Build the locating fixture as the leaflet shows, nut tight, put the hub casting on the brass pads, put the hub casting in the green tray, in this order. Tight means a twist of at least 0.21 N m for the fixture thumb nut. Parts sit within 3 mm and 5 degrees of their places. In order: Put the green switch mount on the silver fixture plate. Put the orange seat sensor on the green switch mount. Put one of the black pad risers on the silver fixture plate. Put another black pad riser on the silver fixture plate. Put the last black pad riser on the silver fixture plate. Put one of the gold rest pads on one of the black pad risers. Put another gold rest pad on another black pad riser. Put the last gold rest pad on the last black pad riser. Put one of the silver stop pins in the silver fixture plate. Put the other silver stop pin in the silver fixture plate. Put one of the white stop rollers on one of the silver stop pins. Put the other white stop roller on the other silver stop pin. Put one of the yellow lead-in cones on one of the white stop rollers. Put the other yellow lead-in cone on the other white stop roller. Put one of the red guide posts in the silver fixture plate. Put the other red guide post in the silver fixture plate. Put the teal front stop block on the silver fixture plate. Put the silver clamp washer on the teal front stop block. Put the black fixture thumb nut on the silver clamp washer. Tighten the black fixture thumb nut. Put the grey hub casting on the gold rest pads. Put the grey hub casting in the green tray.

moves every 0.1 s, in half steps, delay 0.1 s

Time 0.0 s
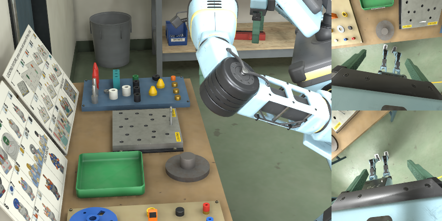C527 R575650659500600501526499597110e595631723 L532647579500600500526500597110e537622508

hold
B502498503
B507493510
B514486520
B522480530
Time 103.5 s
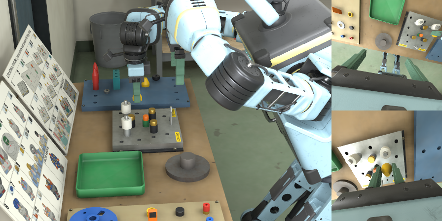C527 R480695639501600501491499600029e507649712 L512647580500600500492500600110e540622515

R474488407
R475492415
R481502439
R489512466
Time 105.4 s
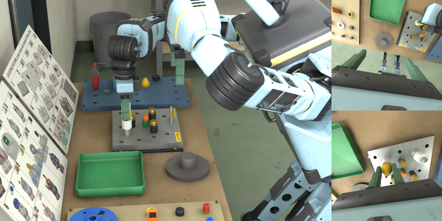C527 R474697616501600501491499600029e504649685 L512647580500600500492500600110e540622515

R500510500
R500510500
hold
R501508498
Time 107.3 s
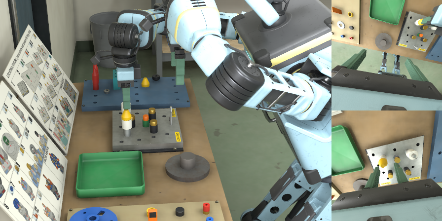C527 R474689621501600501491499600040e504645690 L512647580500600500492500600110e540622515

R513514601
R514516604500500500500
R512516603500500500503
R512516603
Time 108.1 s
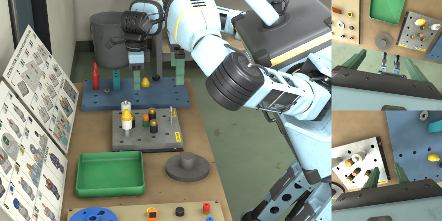C527 R480695665500600501491499600043e515650732 L512647580500600500492500600110e540622515

R512516603
R514518604500500500500
R513516601
R512518596
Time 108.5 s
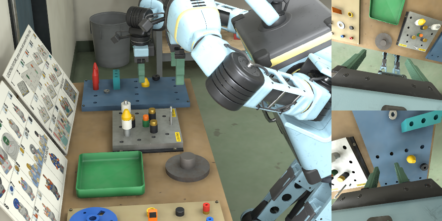C527 R483698688500600500491500600043e528652749 L512647580500600500492500600110e540622515

R510520584
R507522561502502501500
R504522534
R501514513
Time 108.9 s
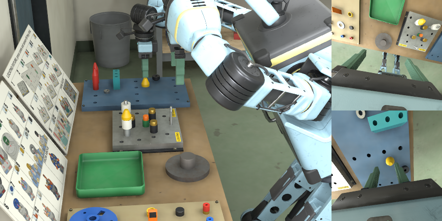C527 R486703706500600501492499600043e540655759 L512647580500600500492500600110e540622515

R501504503
R500500500
hold
hold
R500516500499500497500
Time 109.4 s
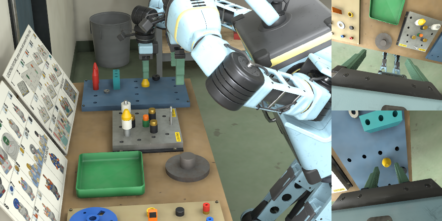C527 R486704708499600501492499600043e541655760 L512647580500600500492500600110e540622515

R497532501
R497542501e498506499
R500540500
R500528500500500500500
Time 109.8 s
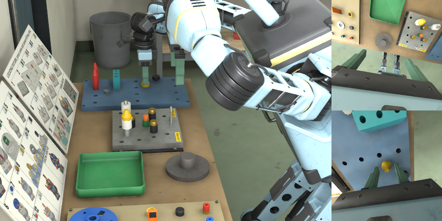C527 R486711708501600501492499600043e541657760 L511647580500600500492500600110e540622515

R500516500
hold
R500502500
R500500500500500500460
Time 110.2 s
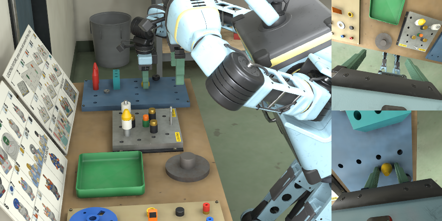C527 R486714708501600501492499600043e540658760 L512647580500600500492500600110e540622515

R500500500500500500460
R500500500500500500466
hold
R500498500
R498484492
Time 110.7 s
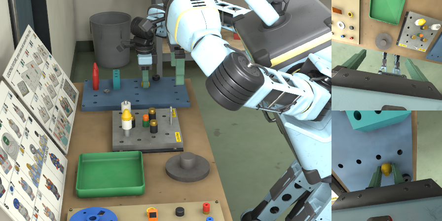C527 R486714708501600501492499600029e540658760 L512647580500600500492500600110e540622515

R497470479
R491464453
R485464427
R480468409
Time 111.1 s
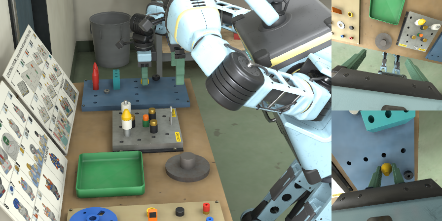C527 R485709703501600501492499600029e537657757 L512647580500600500492500600110e540622515

R481472404e435486439
R480472402499500502500e439480434
R480472402
R482474403
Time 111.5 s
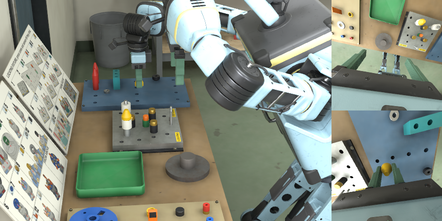C527 R480702682501600501492499600029e523653744 L511647580500600500492500600110e540622515

R481476404
R479474403500498500500
R479474403
R480478409
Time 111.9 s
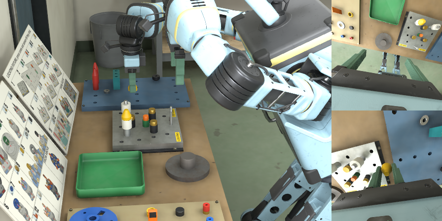C527 R476697661501600501491499600029e512651727 L512647580500600500492500600110e540622515

R483484418
R489496442
R493508464e493496471
R496508485498500499500
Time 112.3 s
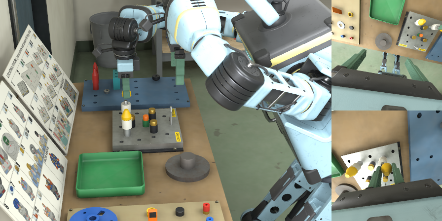C527 R472693644500600501491499600029e506649710 L512647580500600500492500600110e540622515

R499502497
hold
hold
hold
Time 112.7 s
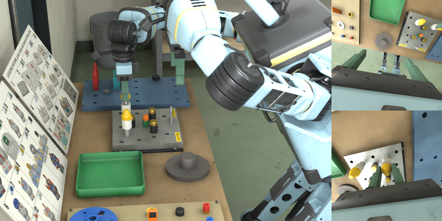C527 R472695642501600501491499600029e506648709 L512647580500600500492500600110e540622515

R500502500
R500506500
R500510500
R502512501
R500510500
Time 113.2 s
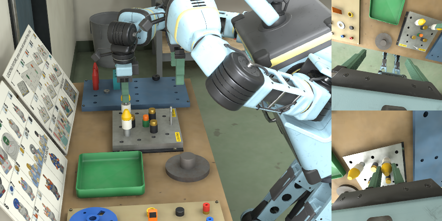C527 R472696642501600501491499600029e506649709 L512647580500600500492500600110e540622515

R500510500
R500510500
R499510502
R500508500
